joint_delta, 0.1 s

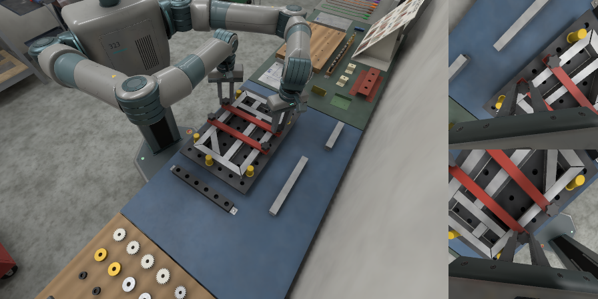R joints 96 -15 -91 97 -84 87 148, 386 227 103, 0 0 -100, -59 -81 0, 30. L joints 88 48 -82 98 89 -96 -147, 624 302 103, 0 0 -100, -29 -96 0, 30. Torso joints 669. Base. Camera 913 -157 755, -44 30 -85, 60 80 -2

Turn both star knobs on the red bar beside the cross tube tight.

R500499500498501501498512 L501497498497500496500512 B500500500
